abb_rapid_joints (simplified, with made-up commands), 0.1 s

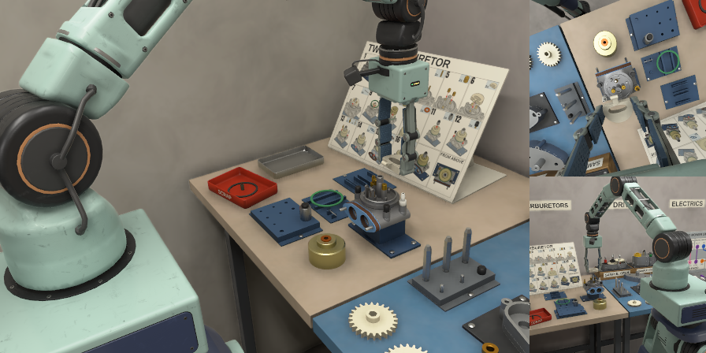R joints 75 48 -5 76 4 56 13, 155 -586 176, 0 0 -100, 100 -6 0, 56. Torso joints 434. Base. Camera -539 -2 610, 81 -37 -46, -45 -89 -9
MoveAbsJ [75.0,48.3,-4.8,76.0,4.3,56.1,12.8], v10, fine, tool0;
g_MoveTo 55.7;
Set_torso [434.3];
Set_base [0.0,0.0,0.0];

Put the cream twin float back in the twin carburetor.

MoveAbsJ [74.2,46.6,-4.0,79.7,3.7,54.6,11.0], v200, fine, tool0;
g_MoveTo 50.1;
Set_base [0.1,-0.1,0.0];
